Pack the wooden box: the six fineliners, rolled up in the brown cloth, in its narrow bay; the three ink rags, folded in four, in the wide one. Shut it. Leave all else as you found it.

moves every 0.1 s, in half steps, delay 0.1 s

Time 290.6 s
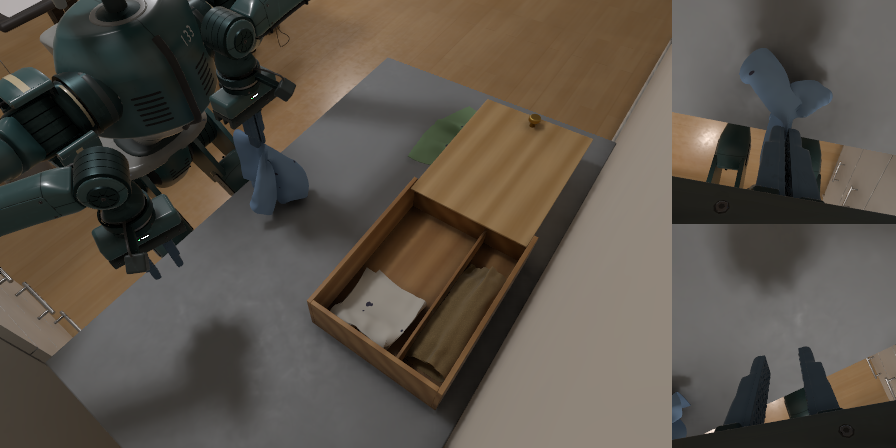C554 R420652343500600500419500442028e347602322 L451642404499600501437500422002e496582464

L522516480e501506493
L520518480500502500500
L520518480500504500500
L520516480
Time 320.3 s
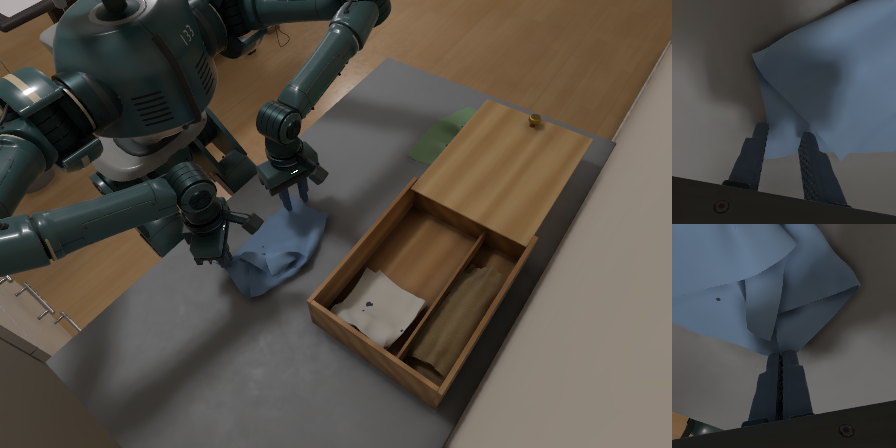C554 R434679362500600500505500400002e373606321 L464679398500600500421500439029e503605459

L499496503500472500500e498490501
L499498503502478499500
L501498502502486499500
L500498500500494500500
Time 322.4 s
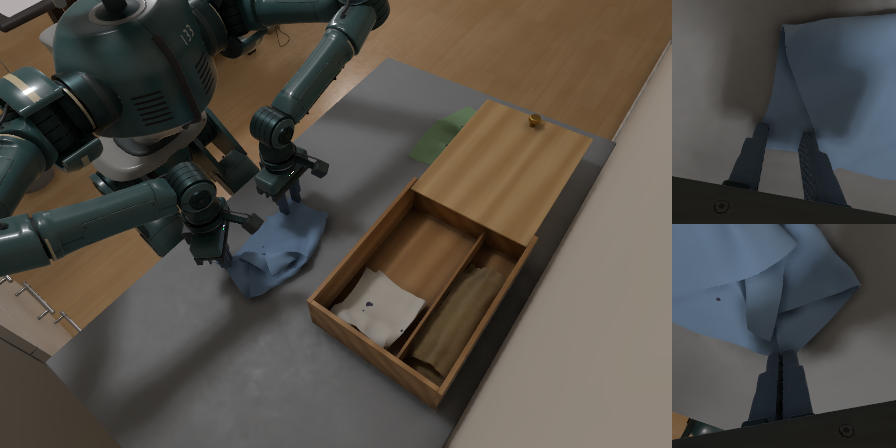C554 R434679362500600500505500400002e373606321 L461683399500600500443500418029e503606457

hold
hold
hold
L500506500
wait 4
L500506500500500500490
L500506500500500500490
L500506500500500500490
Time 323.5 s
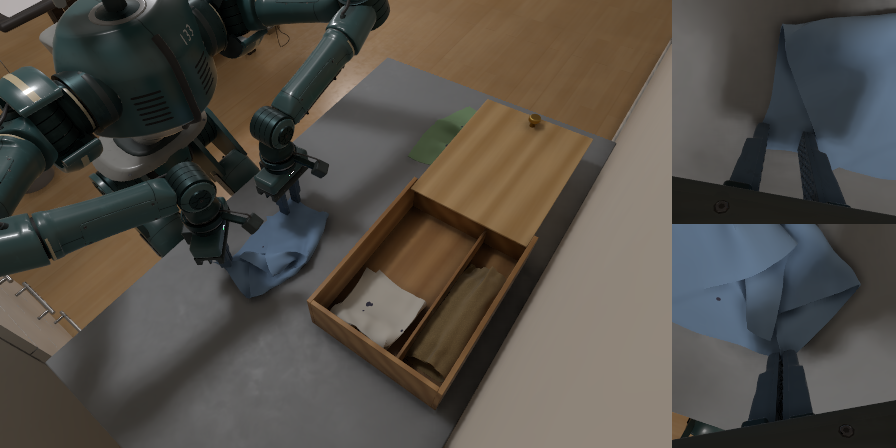C554 R434679362500600500505500400002e373606321 L461683399500600500443500418023e503606457

L501506502500500500490
L501506502500500500491
L501506502502500499495
L501506502503500501495
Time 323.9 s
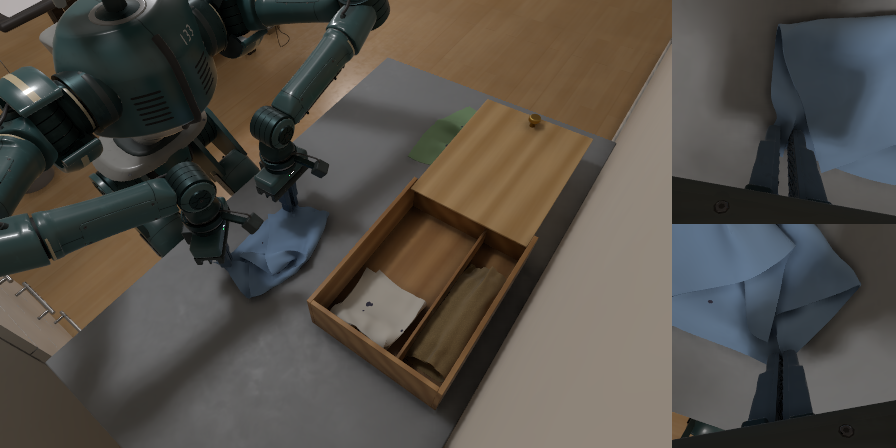C554 R434679362500600500505500400002e373606321 L461683399500600499443499418005e503606457

hold
L501508502500500500500
hold
hold
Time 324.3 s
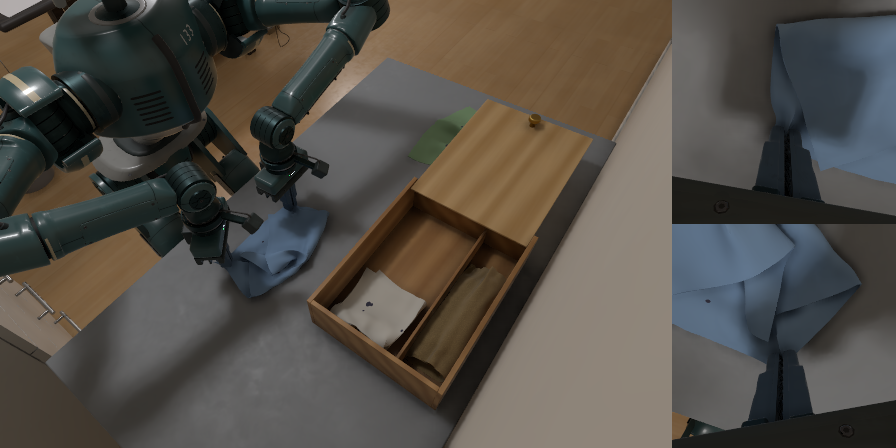C554 R434679362500600500505500400002e373606321 L461683399500600500443500418002e503606457

L501506502
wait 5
L501508502
hold
hold
L501506502
hold
hold
hold
L501508502
hold
hold
L501506502
hold
hold
hold
L501508502
hold
hold
L501506502
hold
hold
hold
L501508502
hold
hold
L501506502
hold
hold
hold
L501508502
hold
hold
L501506502
hold
hold
hold
L501508502
hold
hold
L501506502
hold
hold
hold
hold
L501508502
hold
hold
R502492499501498502500 L501498502502502499500
R503484501500496500500 L501488502502504499500
R503472503500496500500 L504474498500506500500
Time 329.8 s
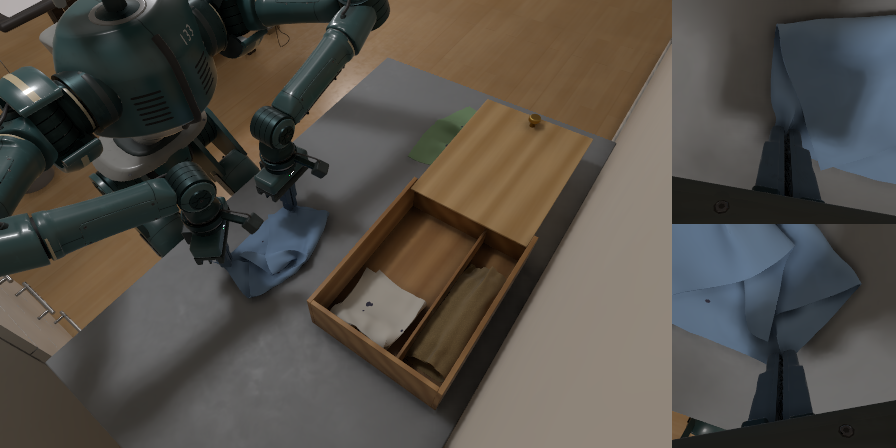C554 R434678362499600500505500400002e373605321 L460683399500600500443500418002e503606457

R503466503500494500500 L504464498500508500500
R505464502 L505460498500510500500
R507462501500496500500 L505458498500508500500
R506462499 L505460498502506499500
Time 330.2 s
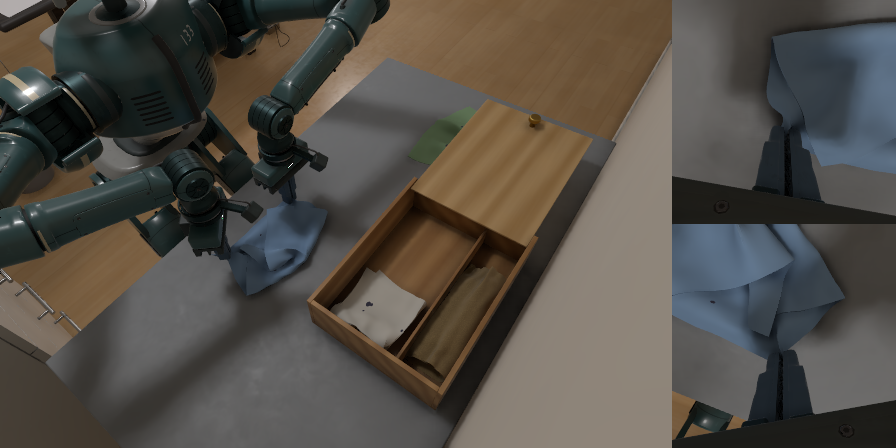C554 R435671363499600500509500400002e373603321 L461676399500600500438500422002e503603459

R506464499 L505460498502504499500
R508464499 L505460498500502500500
R509464500 L506460499
R508462499 L508460499
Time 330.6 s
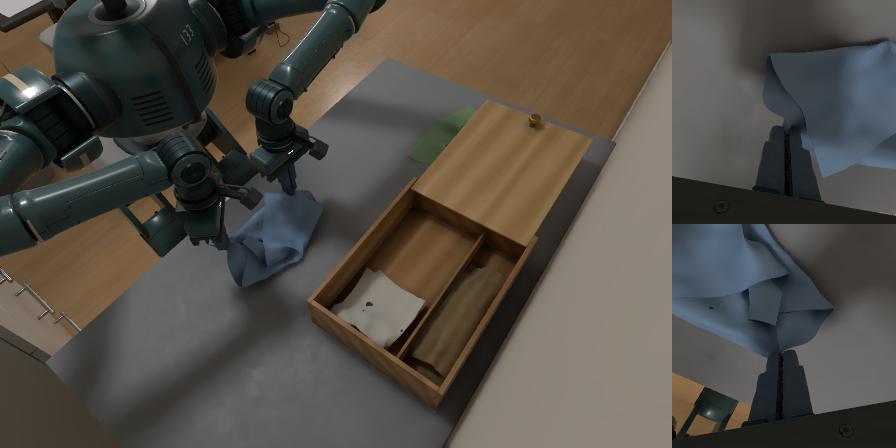C554 R436663363499600500510500400002e373600322 L462667398500600501435500424002e502599460

R506462499 L508460499
R506464499 L508460499
R507464501e501478508 L508460499
R507464501 L508460499
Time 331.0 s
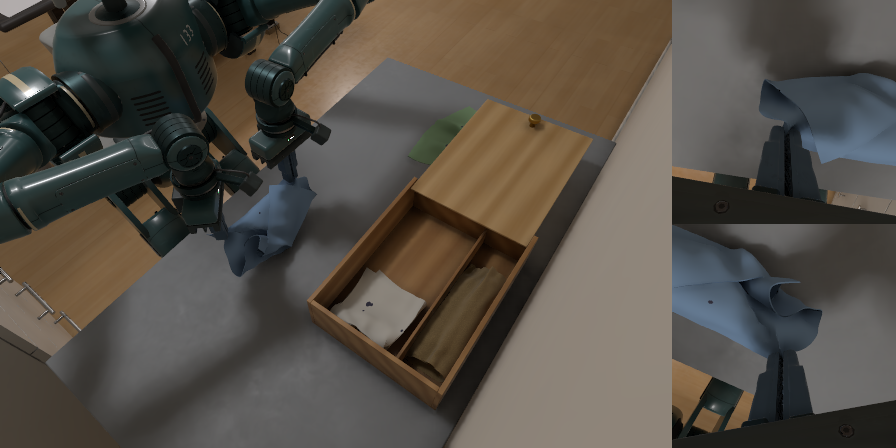C554 R438655363499600500510500400002e373597323 L464658398500600500436500424002e502595462

R505462502 L507460501
R505462502 L505460502
R506462504 L505460502
R504464505 L506460504
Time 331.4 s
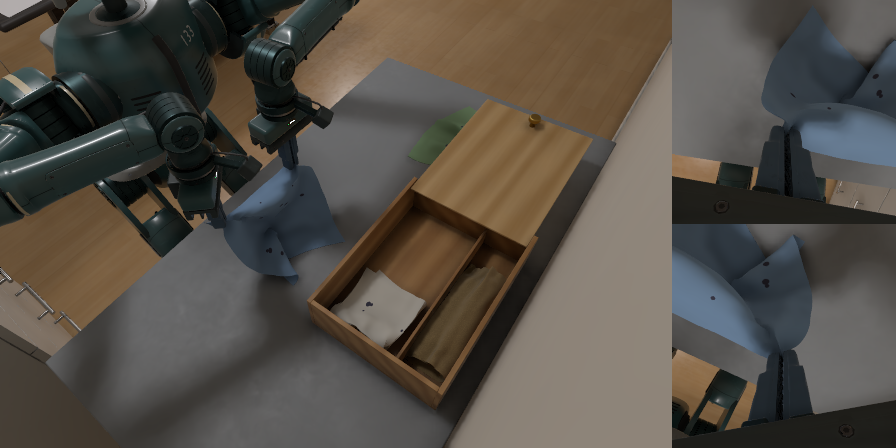C554 R439647363499600500510500400002e374592325 L466649398500600500435500424002e501592464

R504464505 L506460504
R505464507 L505460507
R505464507 L505460507e493478510
R503464507 L503462507
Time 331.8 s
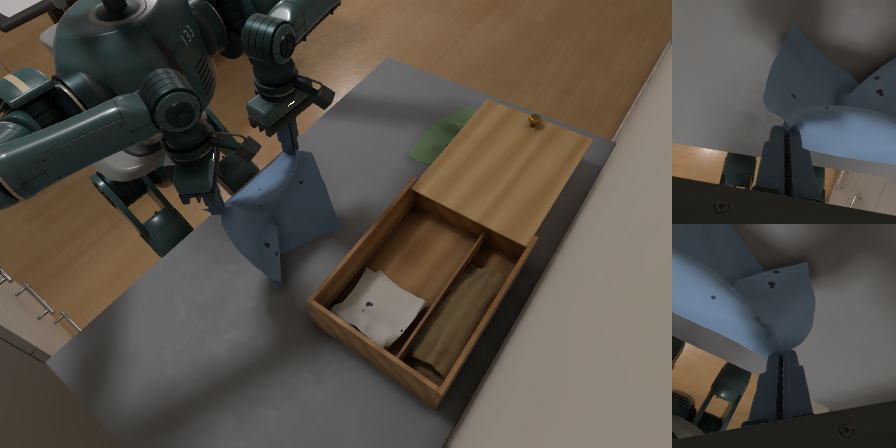C554 R440639364499600500509500400002e375589326 L467641399500600500435500424002e500588466

R501464508 L503462507
R500466511 L501462508
R499466513 L499462512
R494470516 L495466518
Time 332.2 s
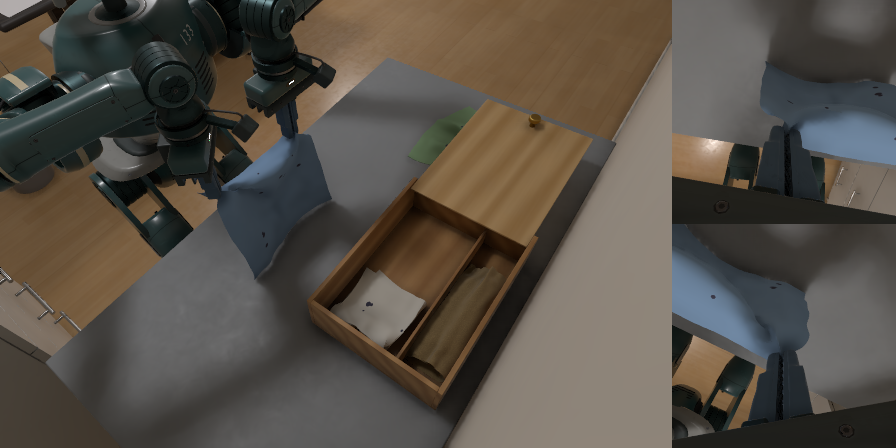C554 R441631366499600500509500400002e376586328 L467632401500600500435500424002e499584468

R491472519 L493468518
R490472522 L490470522
R491474524 L489470525
R490478522 L488474523
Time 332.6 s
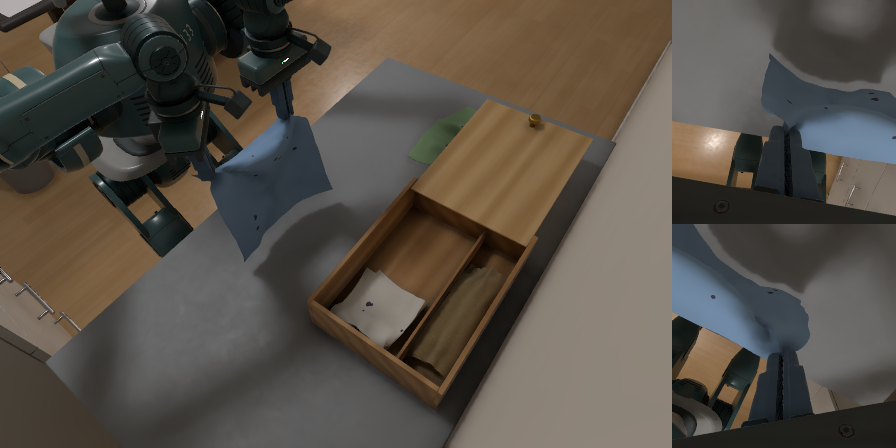C554 R439625370499600500509500400002e376582330 L466625405500600500435500424002e498581472

R492480517e496484511 L491480519
R492484512 L493484514
R496490511 L494488511
R498494505
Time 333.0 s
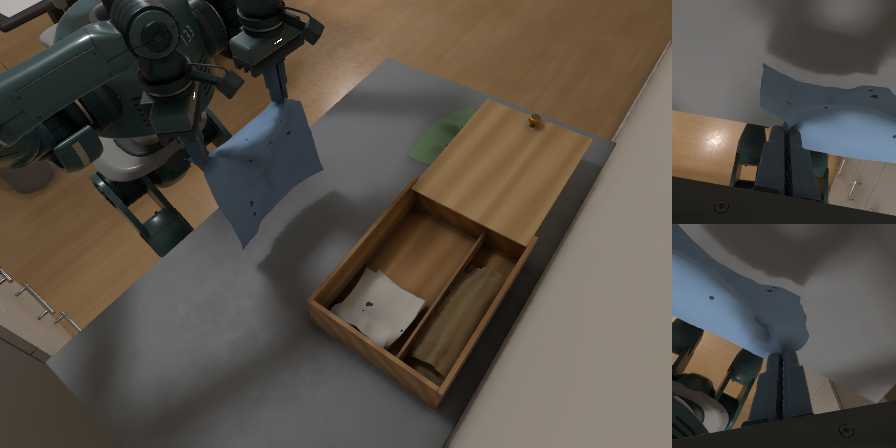C554 R437620374499600500509500400002e376579332 L464620409500600500435500424002e497580475

hold
hold
hold
hold
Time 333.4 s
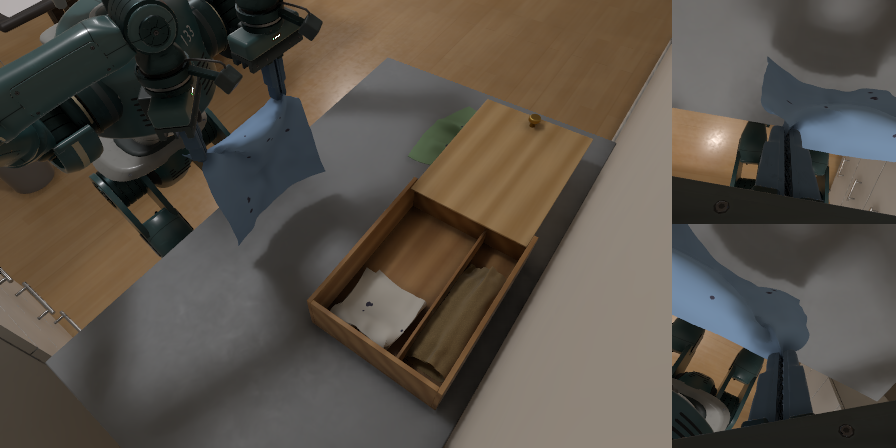C554 R437619375499600500509500400002e376579332 L463619410500600500435500424002e497579475

hold
hold
hold
hold
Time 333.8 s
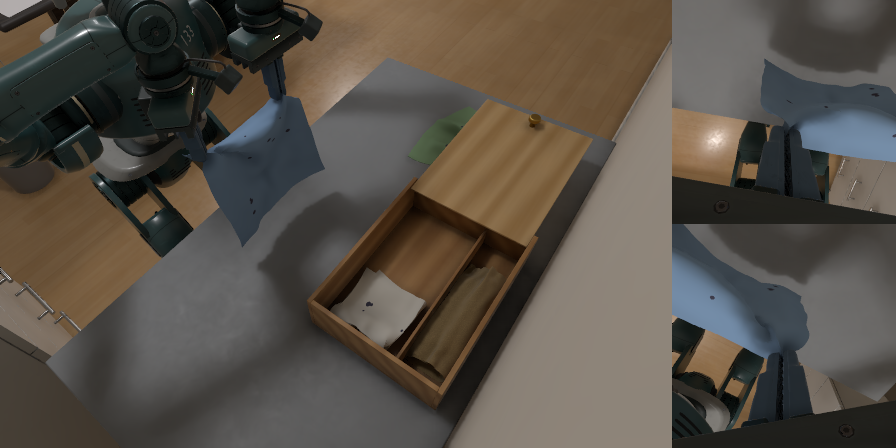C554 R437619375499600500509500400002e376579332 L463620410500600500435501424002e497579475

hold
hold
hold
hold
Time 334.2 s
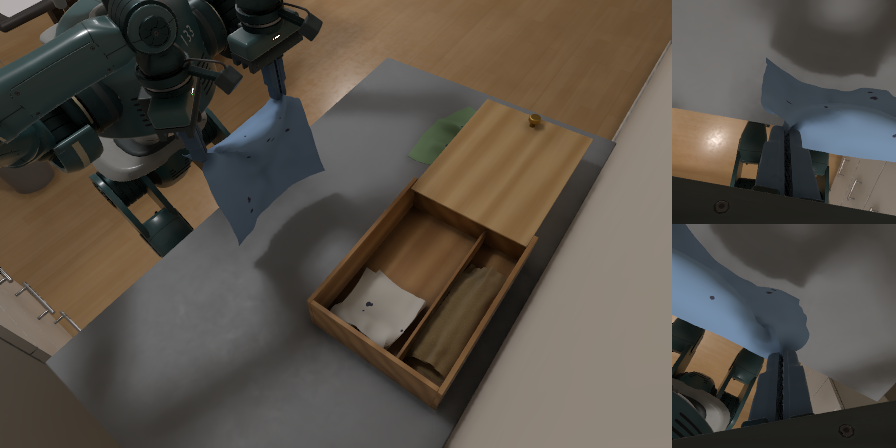C554 R437619375499600500509500400002e376579332 L463620410500600500435501424002e497579475

hold
hold
hold
hold
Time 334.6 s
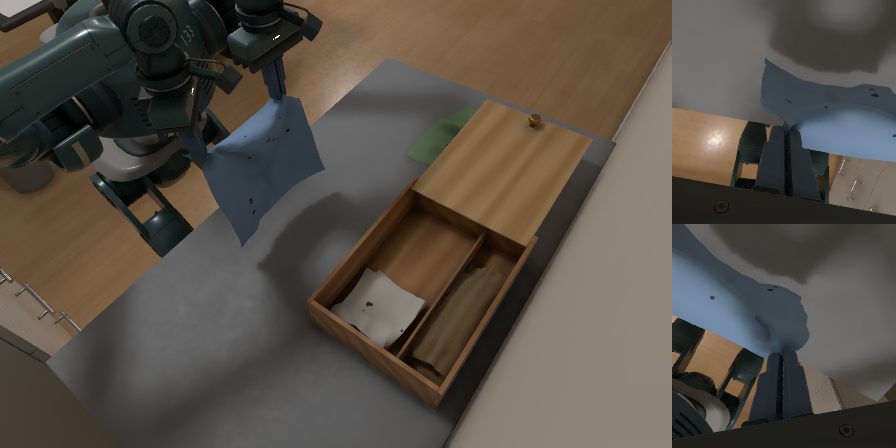C554 R437619375499600500509500400002e376579332 L463620410500600500435501424002e497579475

hold
hold
hold
hold
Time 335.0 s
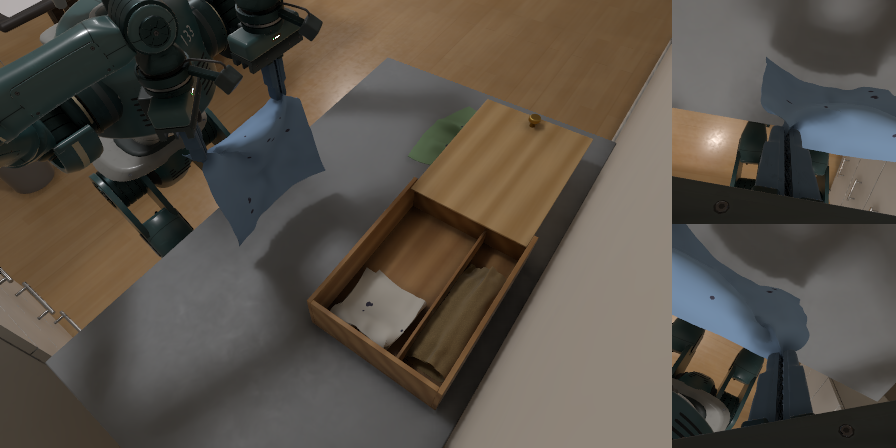C554 R437619375499600500509500400002e376579332 L463620410500600500435501424002e497579475

hold
hold
hold
hold
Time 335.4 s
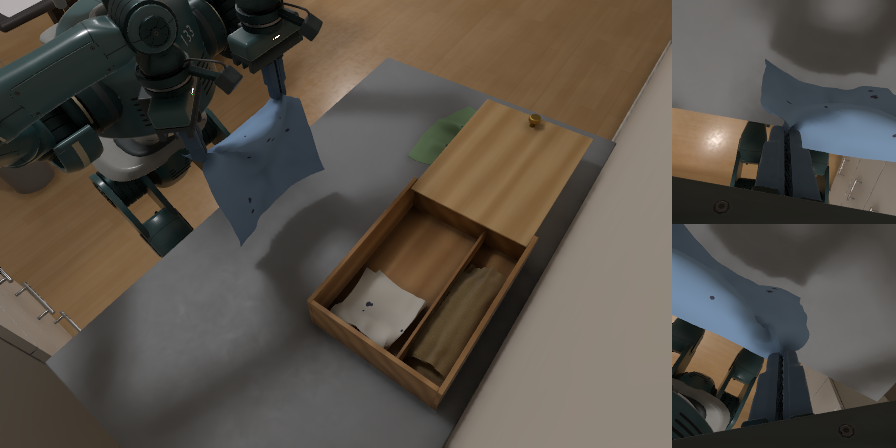C554 R437619375499600500509500400002e376579332 L463620410500600500435501424002e497579475

hold
R495504504 L495502504
R491508510 L491506510
R487512515 L485510515
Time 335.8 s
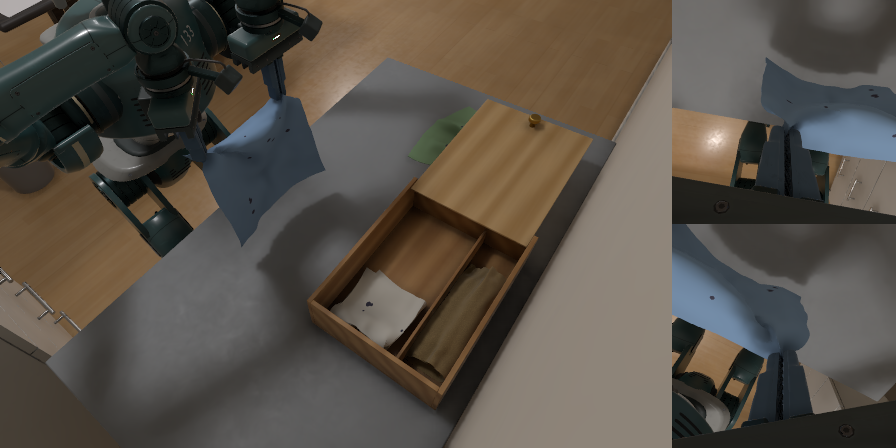C554 R437620375499600500509500400002e376579332 L463620410500600500435501424002e497579475

R481516517501498497500 L482514519
R479518518 L480518520499502503500
R481520517 L482520519
R486524517 L487524515
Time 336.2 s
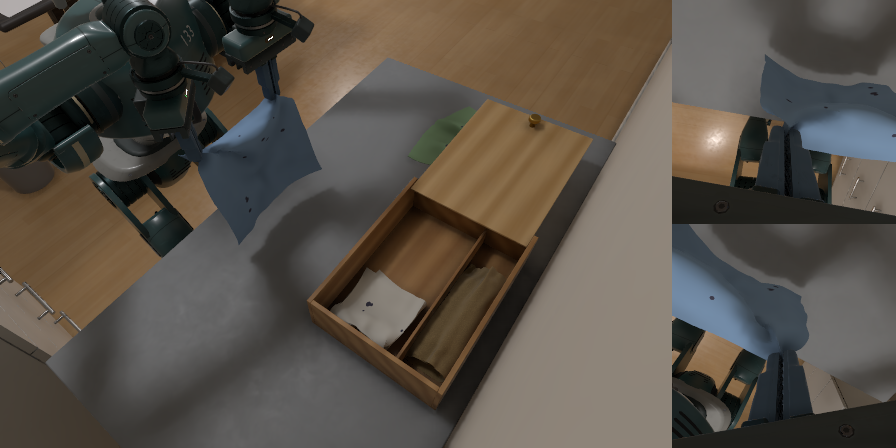C554 R433623378501600500510500401002e374580331 L459623414500600500435500424002e498580477

R488526512 L489526509
R492528506 L493526505e501500502
R497526503 L501526502e503504501
R507522495 L510522493
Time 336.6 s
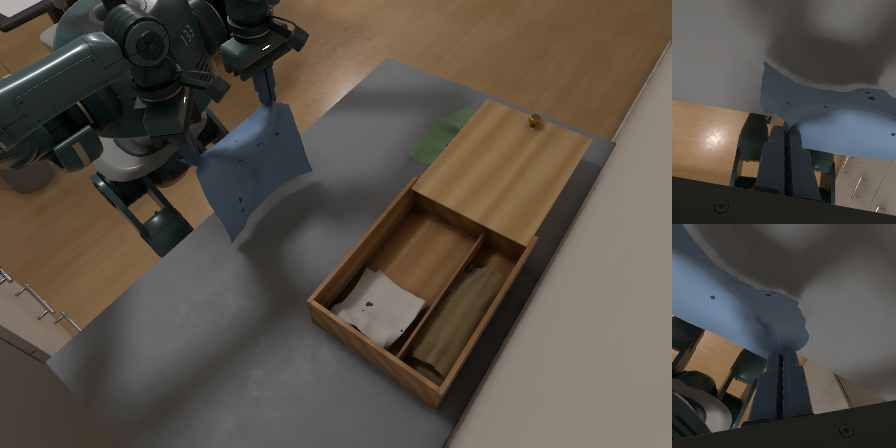C554 R430629381500600500510500401002e374581330 L457628416499600500435500424002e499581478

R517520488 L518518486
R521516484 L521514482
R522514481 L523514483
R524514481 L523516483
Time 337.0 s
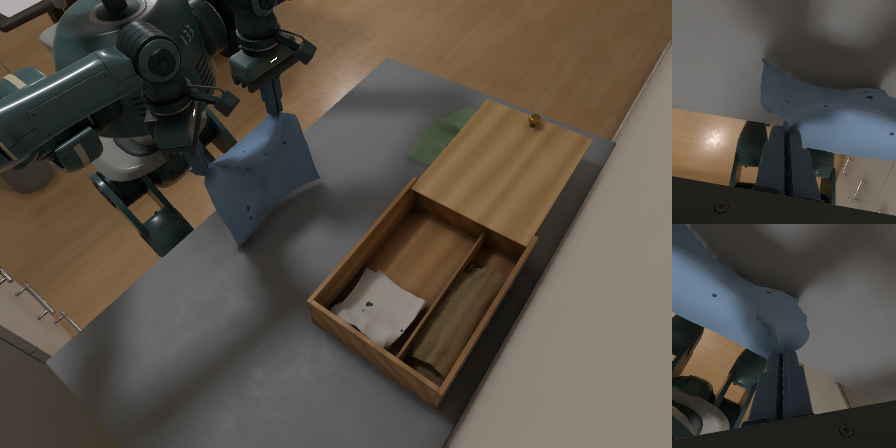C554 R433633379500600500510500401002e376583329 L460632414499600500435500424002e500583478

R524514481 L522514481499500498500
R522514481 L524514481
R524514481e509502500 L525514482
R525514482 L525514482
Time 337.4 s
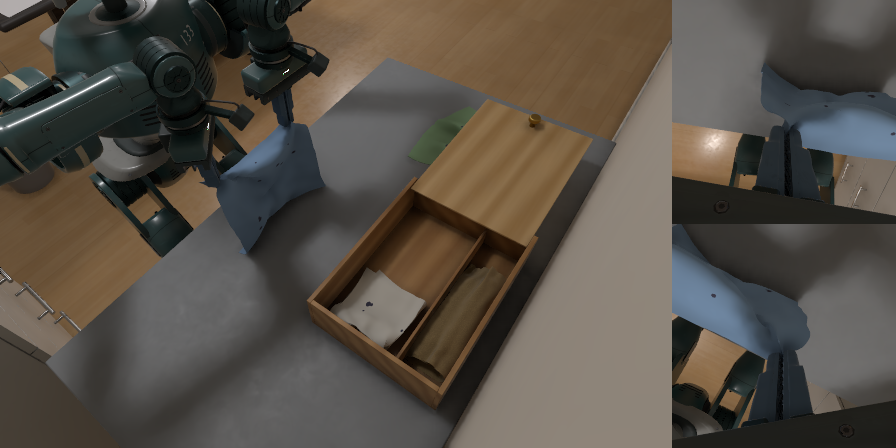C554 R438636375500600500510500401002e378586329 L465635410500600500435500424002e501586476

R523514483 L521516484
R521520484 L521520484
R520522485 L520522485
R520522485 L520522485
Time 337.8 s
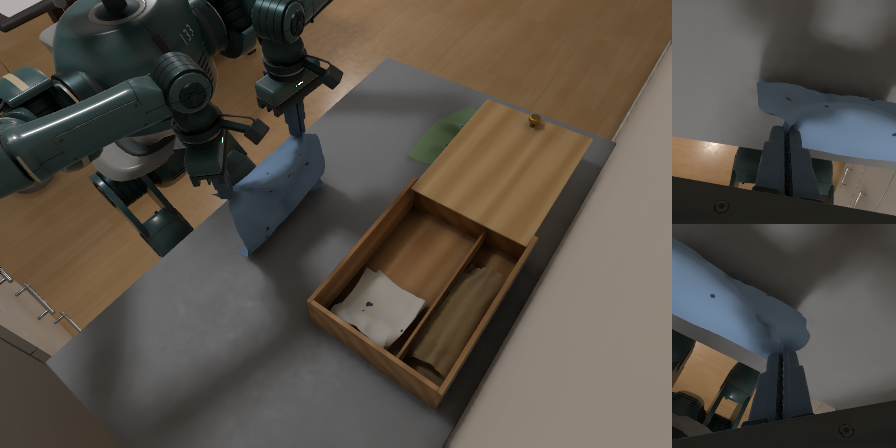C554 R443640371500600500510500401002e380587329 L470639406500600500435500424002e502588474

R520522485 L518522486
R520524485 L518522486
R520524485 L520524485
R520522485 L520524485
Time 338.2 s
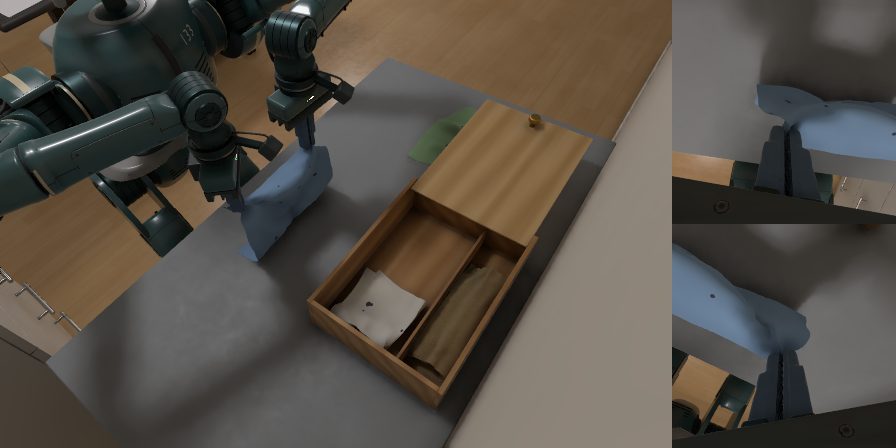C554 R448645368500600500510500401002e383590328 L474644403500600500435500424002e503591472

R518522486 L518524486
R518522486 L518522487
R520522485 L520522487
R520522487 L520522485
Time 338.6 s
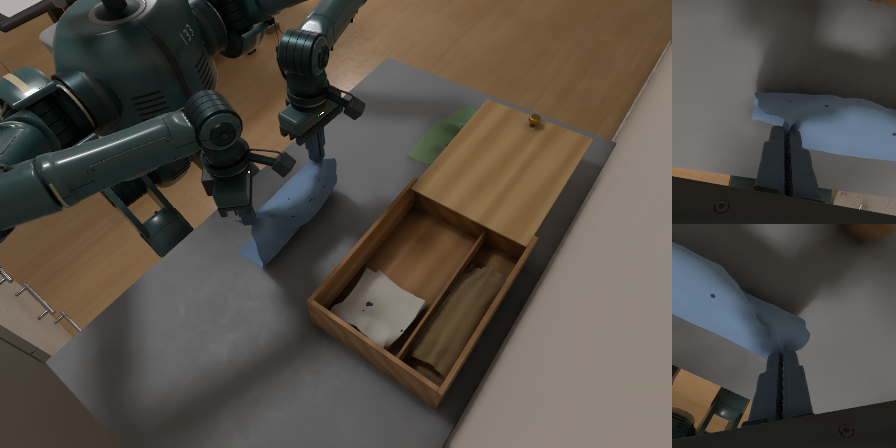C554 R452650365500600500510500401002e385592327 L478649400500600500435500424002e504594471

R520524485 L518524486
R520524485 L518524486
R518524486 L518524486
R520524485 L520522485
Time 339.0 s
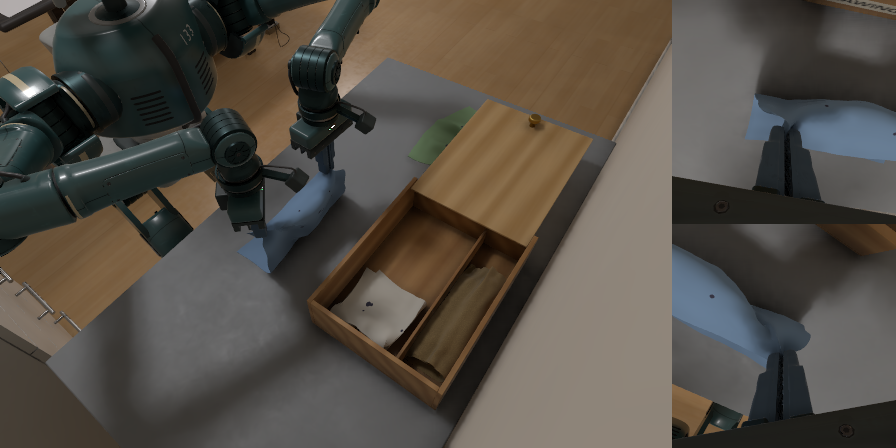C554 R456655362500600500510500401002e388595327 L482654397500600500435500424002e504597469

R520522485 L520522487
R518522486 L520524487
R518522486 L518524486
R516522486 L516520486
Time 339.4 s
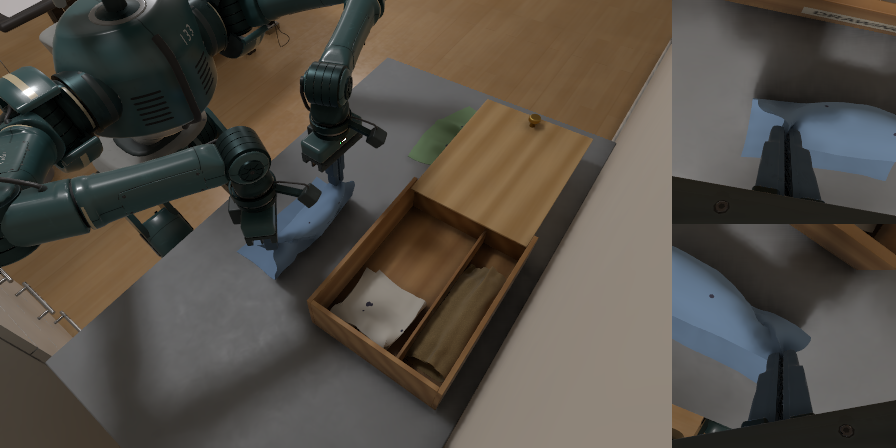C554 R460659358500600500511500401002e391598327 L487659393499600500435499424002e505600466

R515518489 L513516490
R512512493 L510512493
R507508495 L508508494
R503504497 L505504496
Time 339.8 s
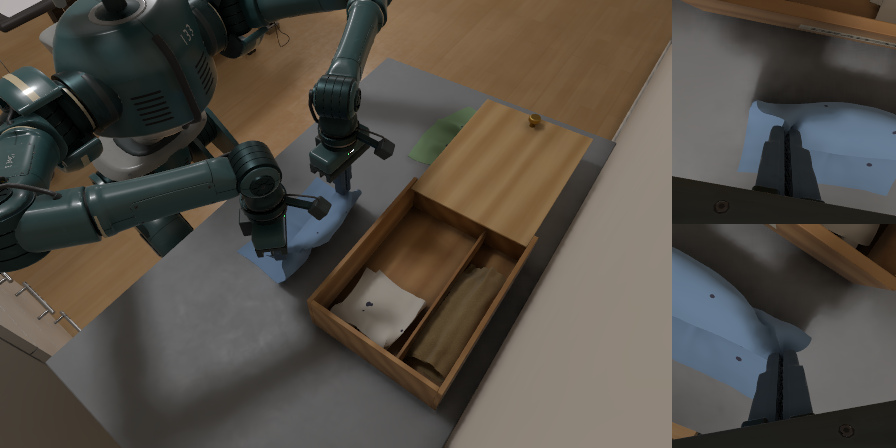C554 R463663356500600500511500401002e393600328 L490663391499600500435499424002e505603465

hold
hold
hold
R495500504 L496500506502500499500
R491500510 L491500510
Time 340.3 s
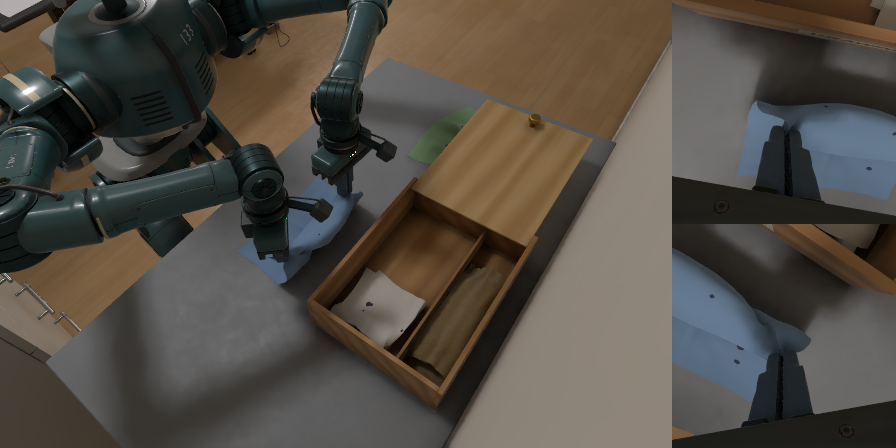C554 R464664356501600500510500401002e393601328 L490663390500600500435499424002e505603464

R487500515e496490502 L487500515500498500500
R484500518 L484500518500496500500e501490513
R482500519 L483500521
R482500519499500503500 L483500521500498500500
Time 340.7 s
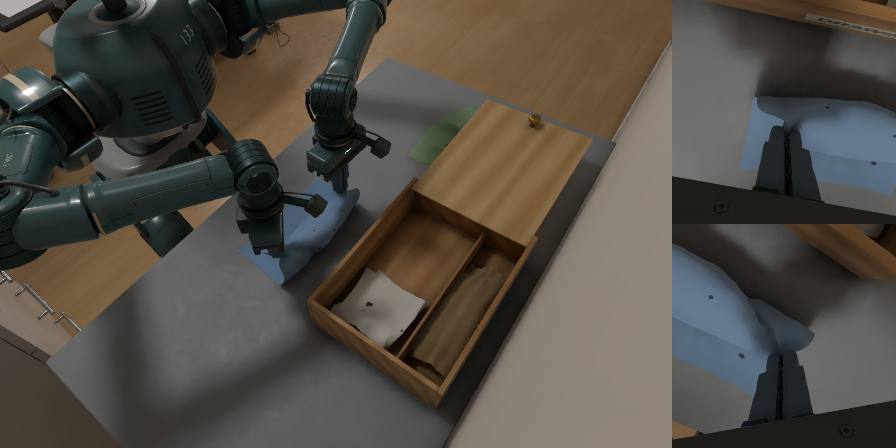C554 R461664359501600500511500401002e392599328 L488663394500600500436500423002e505602466

R482502519 L485502520500498500500
R483504521 L484504518500498500500
R484508518 L481506517
R483510516 L484510518
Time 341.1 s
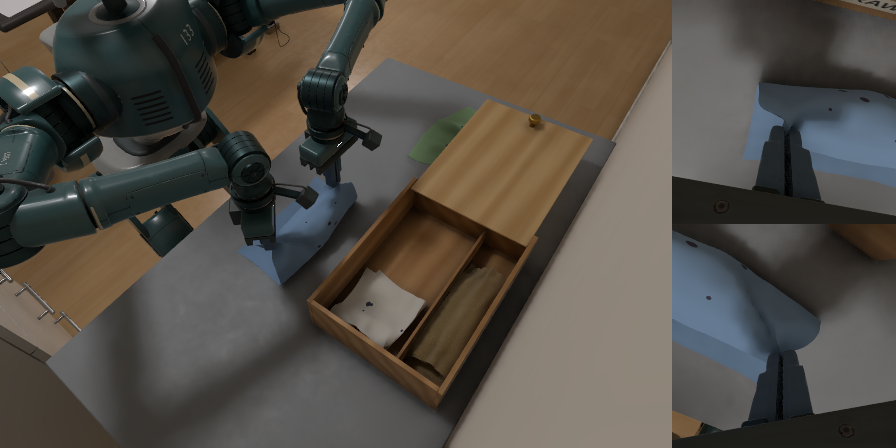C554 R457664363499600500511500401002e391598327 L484664398500600500437500422002e506601469

R483512516 L484512518
R484514518500498500500 L484514518
R484514518 L483514516
R483514516 L483514516
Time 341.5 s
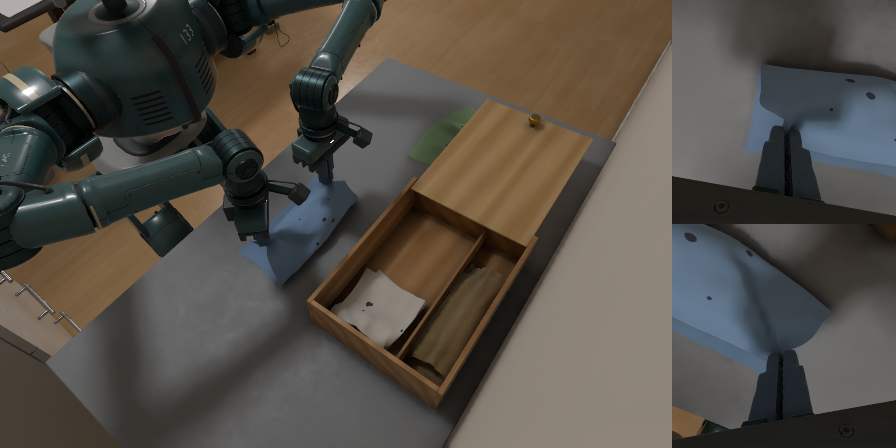C554 R454667366500600500511500401002e390599327 L481666402500600500437500422002e506602471

R485516515 L485516515
R487518515 L487518515
R489518514 L488518512
R488520512 L488520512
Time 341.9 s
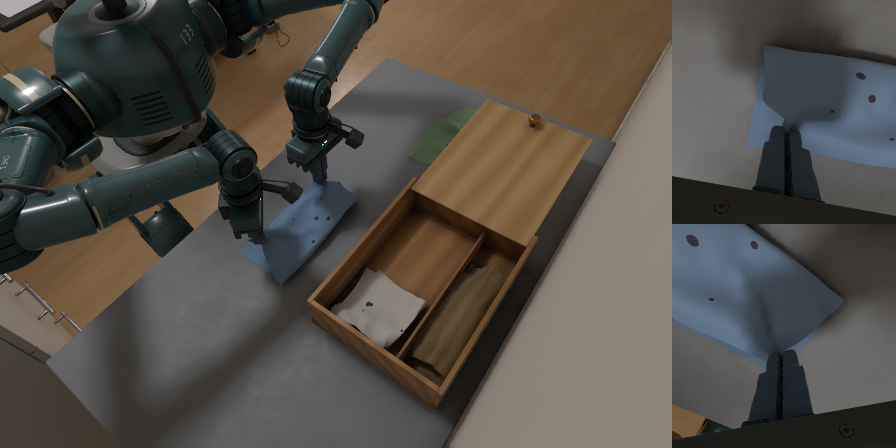C554 R450670370500600500511500401002e390600327 L477670405500600500437500422002e507603473

R487522510 L488522512
R489522509 L488522512
R491522510 L489522509
R491522510 L489522509
